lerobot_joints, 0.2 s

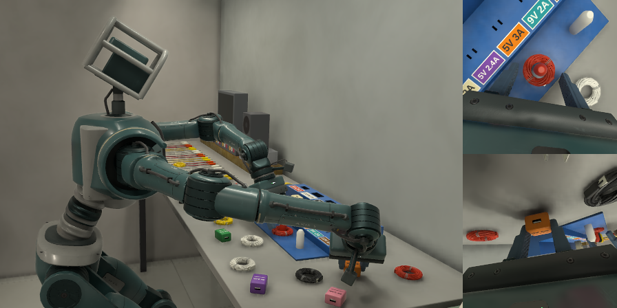R joints 91 74 -100 55 140 -78 91, 495 -517 24, 34 61 -72, -87 49 0, 35. L joints 97 -12 -98 74 -94 58 -151, 445 -232 34, 24 -40 -88, -87 -50 0, 71. Torso joints 244. Base. Camera -78 -1346 463, 31 93 -19, 95 -31 2
{"right_j1.pos": 90.7, "right_j2.pos": 74.4, "right_j3.pos": -100.1, "right_j4.pos": 54.7, "right_j5.pos": 140.1, "right_j6.pos": -78.3, "right_j7.pos": 91.2, "right_grip.pos": 32, "left_j1.pos": 97.5, "left_j2.pos": -11.6, "left_j3.pos": -97.7, "left_j4.pos": 74.0, "left_j5.pos": -93.7, "left_j6.pos": 58.4, "left_j7.pos": -150.9, "left_grip.pos": 64, "t1.pos": 244.4, "forward.pos": 0.0, "left.pos": 0.0, "turn_left.pos": 0.0}

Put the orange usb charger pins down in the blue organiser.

{"right_j1.pos": 94.7, "right_j2.pos": 72.0, "right_j3.pos": -99.8, "right_j4.pos": 53.0, "right_j5.pos": 134.4, "right_j6.pos": -84.6, "right_j7.pos": 91.1, "right_grip.pos": 1, "left_j1.pos": 100.5, "left_j2.pos": -12.0, "left_j3.pos": -96.1, "left_j4.pos": 72.9, "left_j5.pos": -90.9, "left_j6.pos": 63.4, "left_j7.pos": -147.4, "left_grip.pos": 64, "t1.pos": 244.5, "forward.pos": -0.2, "left.pos": 0.2, "turn_left.pos": 0.0}
